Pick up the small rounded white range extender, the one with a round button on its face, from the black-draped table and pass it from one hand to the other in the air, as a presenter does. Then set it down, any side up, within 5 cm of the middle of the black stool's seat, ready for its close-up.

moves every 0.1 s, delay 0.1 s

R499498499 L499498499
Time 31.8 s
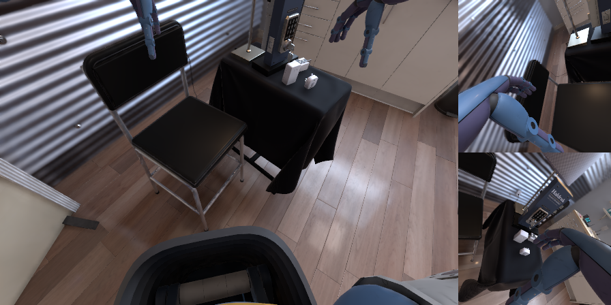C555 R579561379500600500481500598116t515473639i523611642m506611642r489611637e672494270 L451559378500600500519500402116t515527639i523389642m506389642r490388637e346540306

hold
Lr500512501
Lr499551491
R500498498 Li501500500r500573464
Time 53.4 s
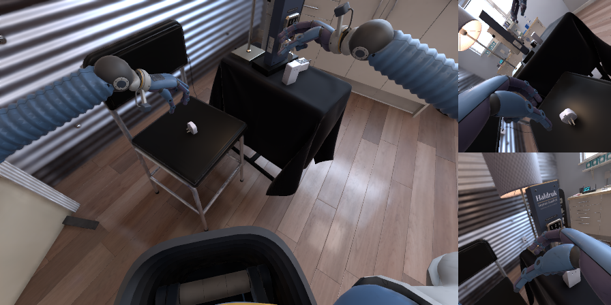C555 R542572407415548520517490598071t515498642i524584642m506585642r491532570e674577294 L453617386513597521427524436042t515487644i524430642m506430642r491469570e336592283

L497492497
L498496499
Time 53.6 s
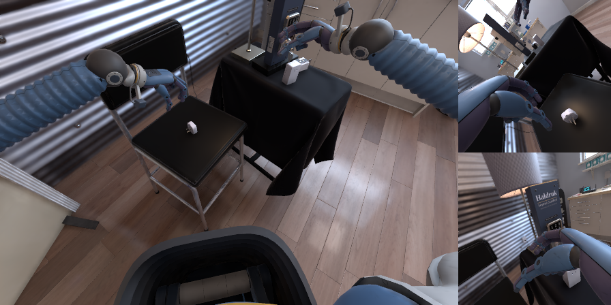C555 R542572407415549520517490598071t515498642i524584642m506585642r491532570e674577294 L452614385513597521427524436042t515487644i524430642m506430642r491469570e335590283

hold
hold
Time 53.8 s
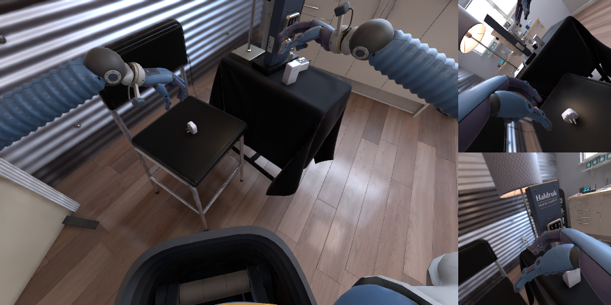C555 R542572407415549520517490598071t515498642i524584642m506585642r491532570e674577294 L452613385512597521427523436042t515487644i524430642m506430642r491469570e334590282

hold
hold
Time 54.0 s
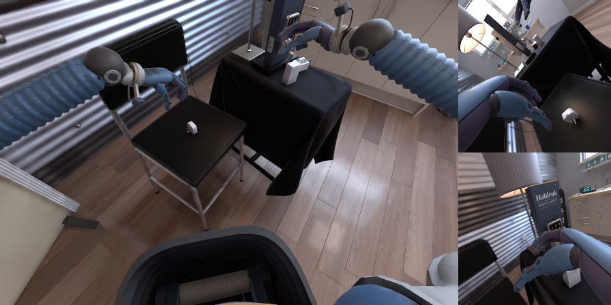C555 R542572407415549520517490598071t515498642i524584642m506585642r491532570e674577294 L452613385513597521427523436042t515487644i524430642m506430642r491469570e334590282

hold
hold
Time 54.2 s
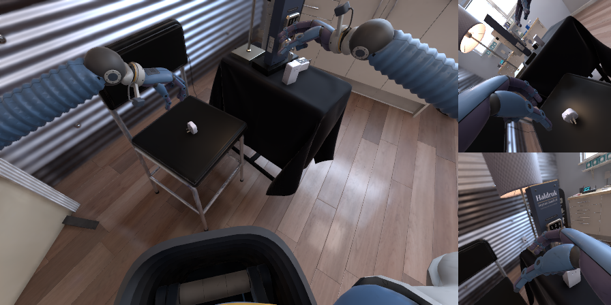C555 R542572407415549520517490598071t515498642i524584642m506585642r491532570e674577294 L452613385513597521427523436042t515487644i524430642m506430642r491469570e335590282

hold
hold
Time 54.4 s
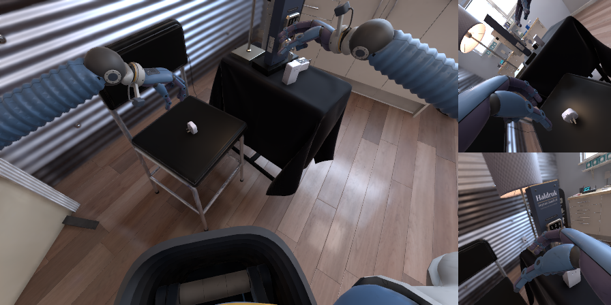C555 R542572407415549520517490598071t515498642i524584642m506585642r491532570e674577294 L452613385513597521427523436042t515487644i524430642m506430642r491469570e335590282

hold
hold
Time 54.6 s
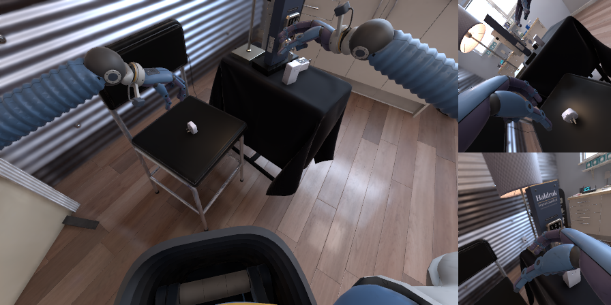C555 R542572407415549520517490598071t515498642i524584642m506585642r491532570e674577294 L452613385513597521427523436042t515487644i524430642m506430642r491469570e335590282

done
